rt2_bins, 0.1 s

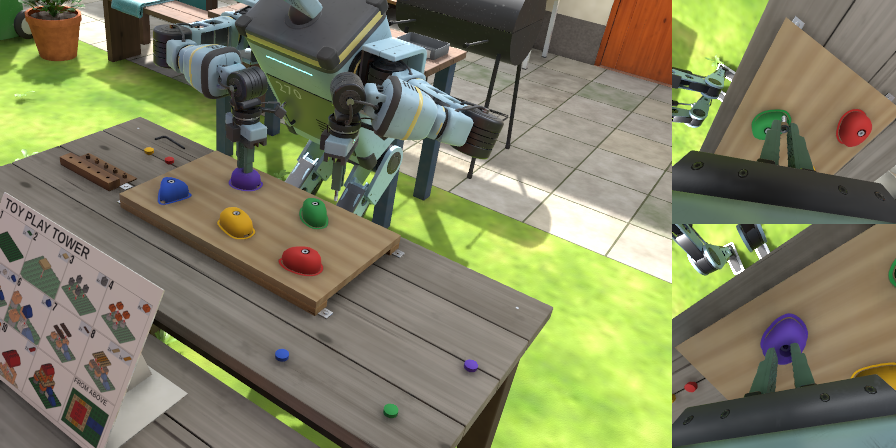R 432 116 890, 0 0 -100, 18 98 0, 20. L 409 389 955, 0 0 -100, 91 42 0, 11. Base. Camera 1433 1190 1684, -66 -51 -54, -66 75 9

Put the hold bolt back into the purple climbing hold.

0 126 109 132 128 128 129 205 129 117 127 128 128 128 236 128 128 128
